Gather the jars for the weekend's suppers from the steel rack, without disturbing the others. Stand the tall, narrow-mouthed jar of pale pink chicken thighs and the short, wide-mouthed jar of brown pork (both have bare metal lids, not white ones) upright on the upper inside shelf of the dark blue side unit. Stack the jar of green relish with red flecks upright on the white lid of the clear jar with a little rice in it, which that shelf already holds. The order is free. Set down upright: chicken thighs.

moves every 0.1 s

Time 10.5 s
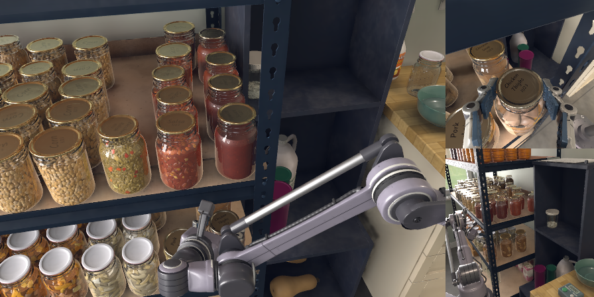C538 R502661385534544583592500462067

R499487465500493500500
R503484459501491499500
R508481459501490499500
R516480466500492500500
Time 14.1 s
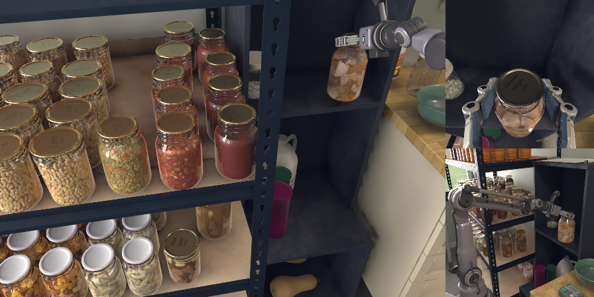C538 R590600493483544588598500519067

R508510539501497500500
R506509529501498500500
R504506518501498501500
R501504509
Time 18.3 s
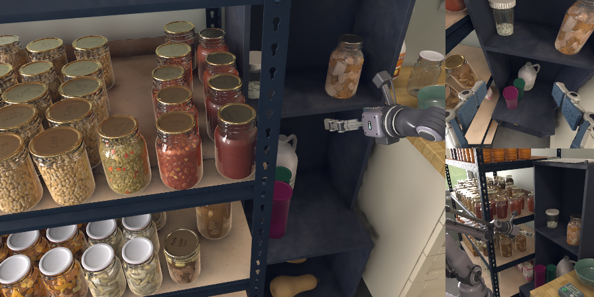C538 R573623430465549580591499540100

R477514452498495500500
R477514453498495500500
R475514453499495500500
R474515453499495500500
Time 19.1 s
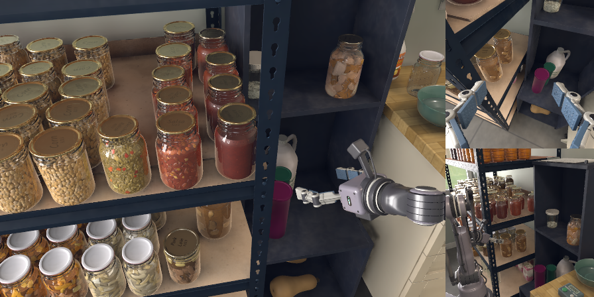C538 R551636390455550574585500552100

R464517459499496500500
R462518461499496500500
R461518464499496499500
R460518467499496499500
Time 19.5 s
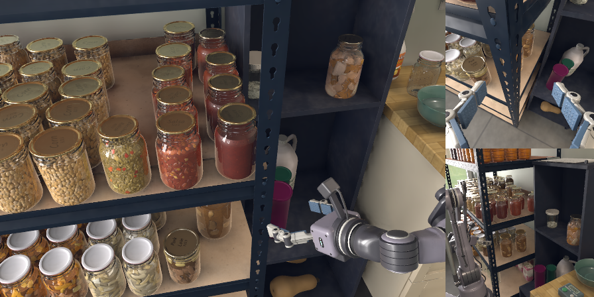C538 R534643374451551571582500557100

R457519469499495499500
R456519473499495499500
R454519479499495500500
R453520484499495500500
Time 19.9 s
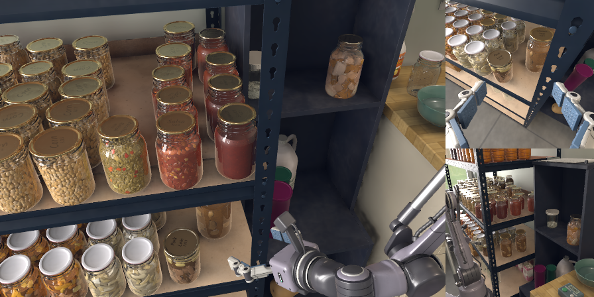C538 R514652363446551567578500563100

R454520494499494500500
R456519504499493500500
R458520515499491499500
R461520524499490499500
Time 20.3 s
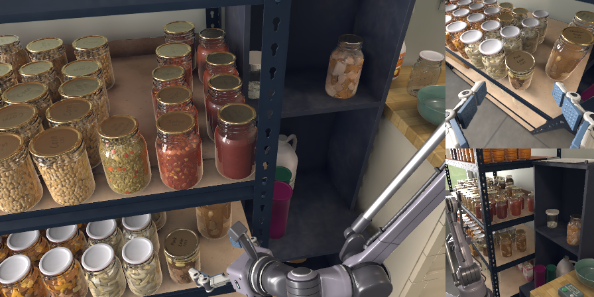C538 R495661367440553560570500571100

R468518529500490500500
R475515530500491500500
R483511525500493500500
R490507517500496500500
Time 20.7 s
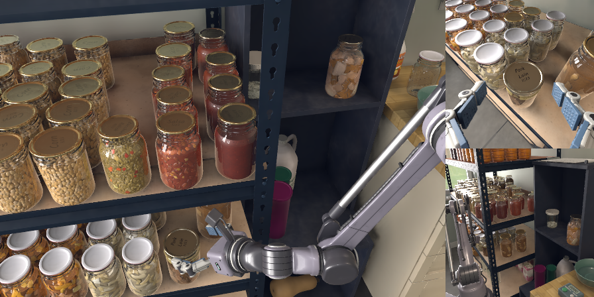C538 R485667378433552553562500579100

R496504509500498500500
hold
hold
hold
R497503503
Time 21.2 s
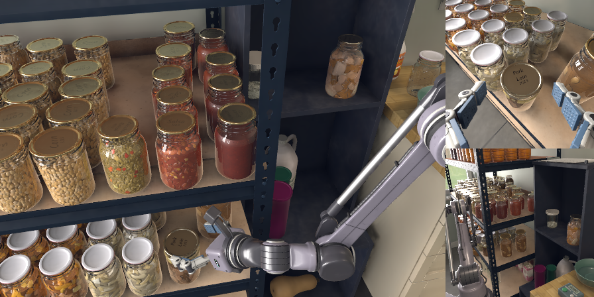C538 R484668380432552552561500580100

R493507506
R491511509
R490513510
R492514509
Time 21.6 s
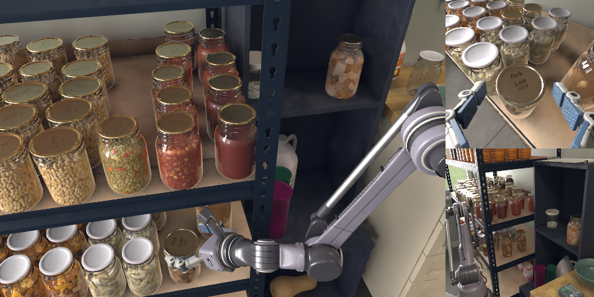C538 R480673384432552552561500579100

R494513507
R493510506
R493507505
R494505504
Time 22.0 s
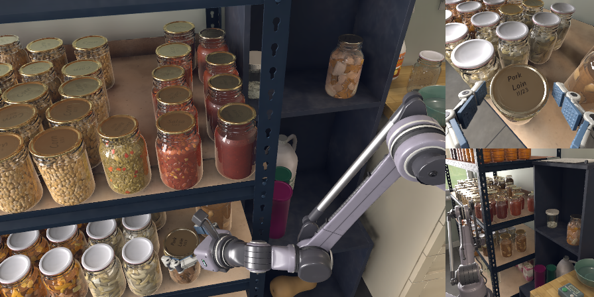C538 R477677386432552552561500579100

R495503504
hold
R499500501
hold
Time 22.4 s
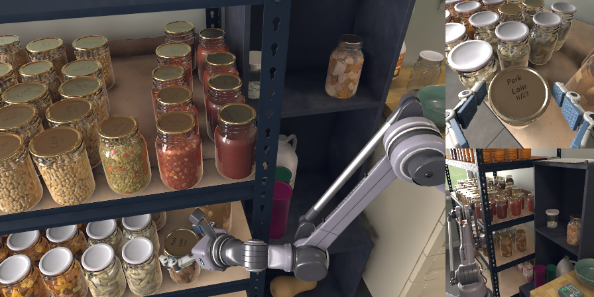C538 R476678387432552552561500579100

R500500500500500500460
R500500500500500500460
R500500500500500500460
R500500500499500499490
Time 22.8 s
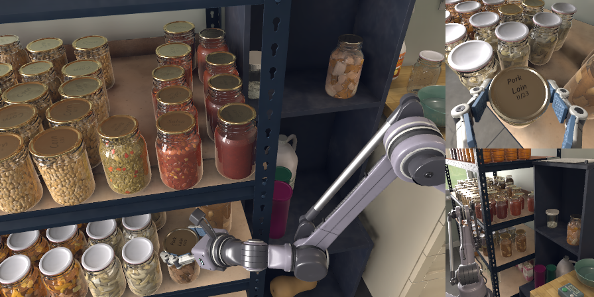C538 R476677387432553552561500580082

R500499500500500499490
R500497499500500500490
R501495499
R501493498
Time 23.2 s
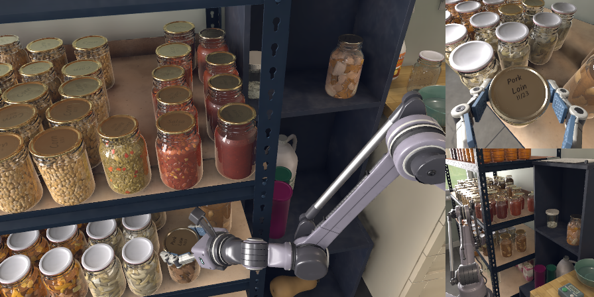C538 R476677387433553551561500579082

R501493498
R502494498
R502495498
hold
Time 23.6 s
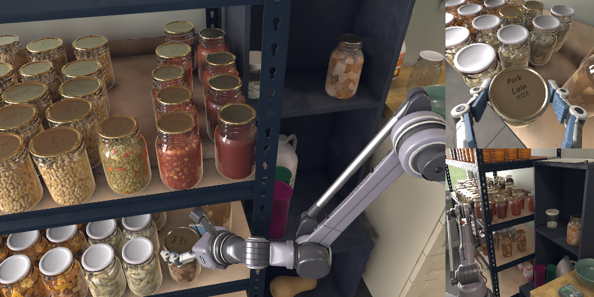C538 R477675386433553551561500580082

hold
hold
R504496497500502500500
R509493493500506500500
R514490487500510501500
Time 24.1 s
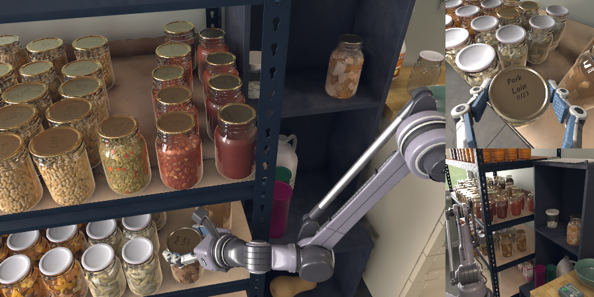C538 R479673384436553556566500575082

R518487483500513501500
R523485479500516500500
R527482478500518500500
R528481478500518500500
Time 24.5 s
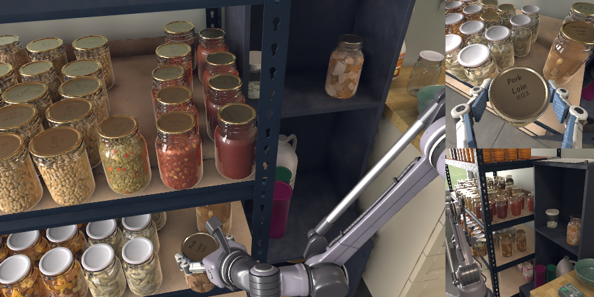C538 R490666375452553570582500557082

R529481479500519500500
R531480481500519501500
R533480483500519501500
R536480487500519500500
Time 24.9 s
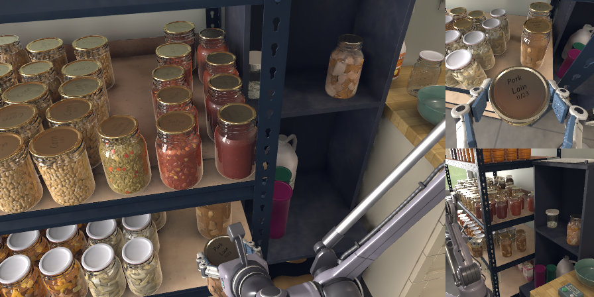C538 R504658366473553580595501531082

R540478490500519500500
R545476496501518500500
R548475501501516500500
R549474506500512500500
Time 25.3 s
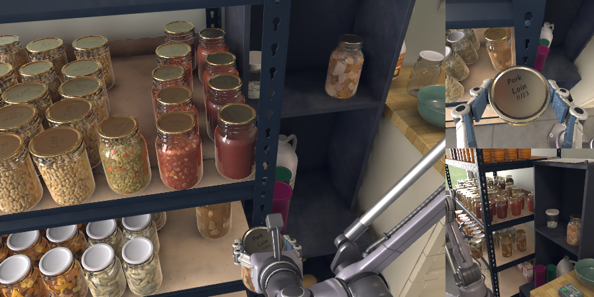C538 R524648365494553585600501506082

R548474512500508499500
R546475518500504499500
R543475523
R537475530501498500500
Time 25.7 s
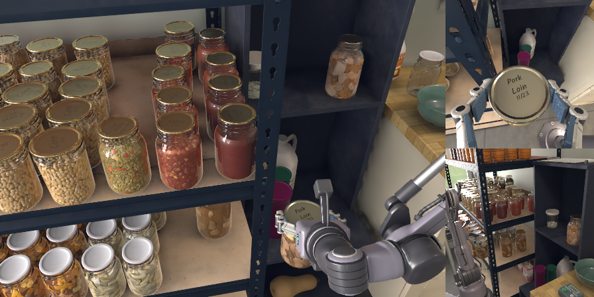C538 R543637373498554584600500502082

R530475537501496500500
R524476543501495500500
R517477546501495500500
R511479548501495500500
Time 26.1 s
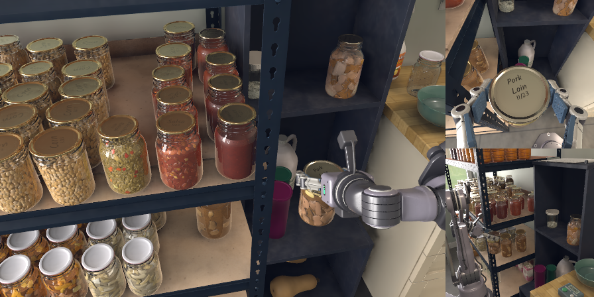C538 R553627393492553584600500509082

R507480550501494500500
R504480552501494499500
R503481552501494499500
R502482552501494500500
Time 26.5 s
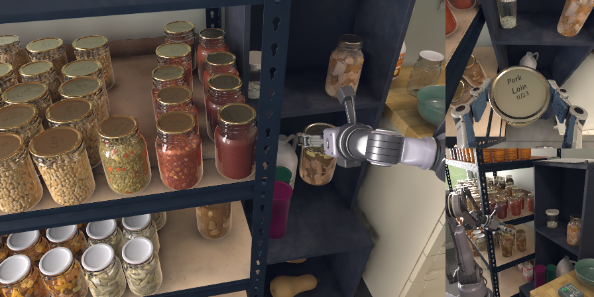C538 R556619416485553583598500518082

R501483552501495500500
R500484552501495500500
R499485553500494500500
R499486554500494500500
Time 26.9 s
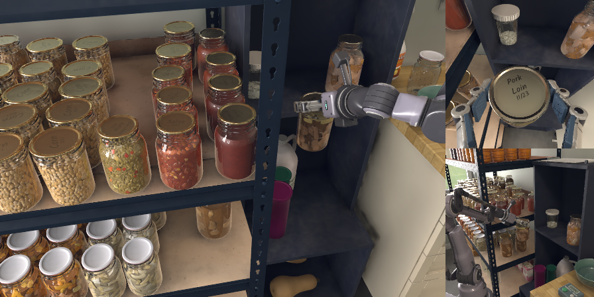C538 R556614439478554581596500526082

R499488555501494500500
R498490554501494500500
R497492555501494500500
R497496555500495500500
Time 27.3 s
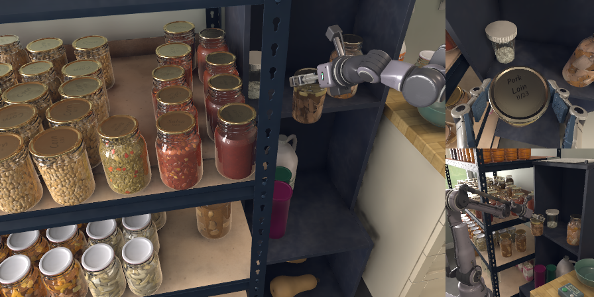C538 R556610463470553580594500535082

R497499556500495500500
R497503556501494500500
R498507554501494500500
R498511549500495500500
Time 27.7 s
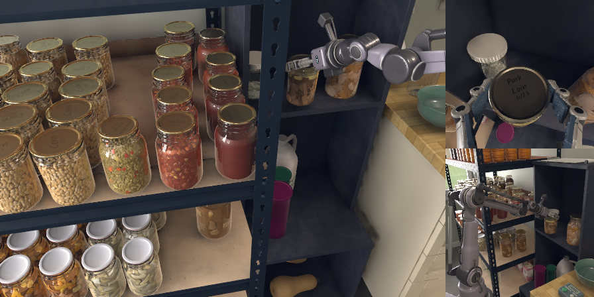C538 R556613486464553577591500542082

R497512541500496500500
R497510530500497500500
R498508520500498500500
R499506510
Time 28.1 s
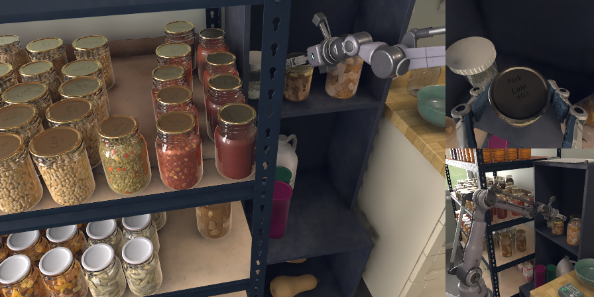C538 R555618498461553575589500546082

R499505503
R499504500
R499503499
hold
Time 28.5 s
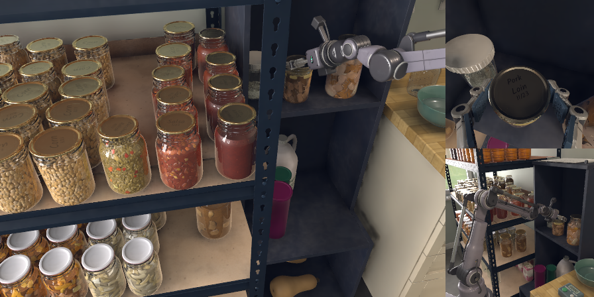C538 R555619498461553575589500546082

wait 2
R500500500
R500502500
R500504500
R500499500
hold
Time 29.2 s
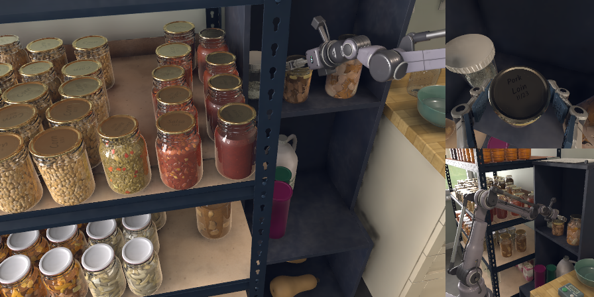C538 R555619498461553575589500546082

R500499500
hold
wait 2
R500500500500500500522
hold
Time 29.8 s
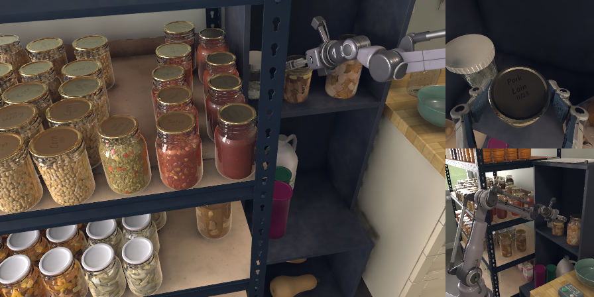C538 R555619498461553575589500546089

hold
hold
R501499497500499500500
R504497491
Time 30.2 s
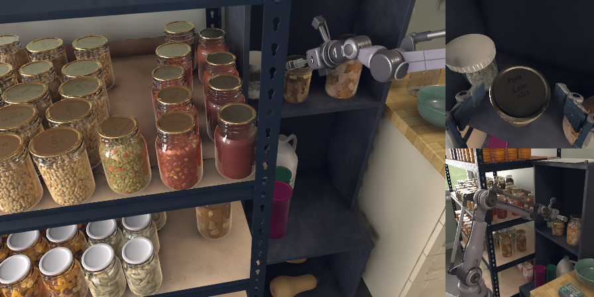C538 R555619497460553575588500547104

R508494483500499500500
R511491472500498500500
R513488462501497500500
R511487453501497501500
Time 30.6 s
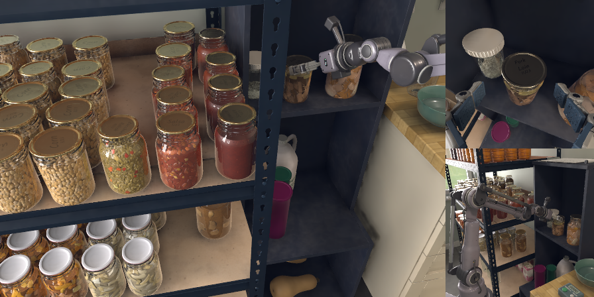C538 R560614483458552574587500550104

R508487449501496501500
R505487446501496500500
R502488447500496500477
R499488446500496500500
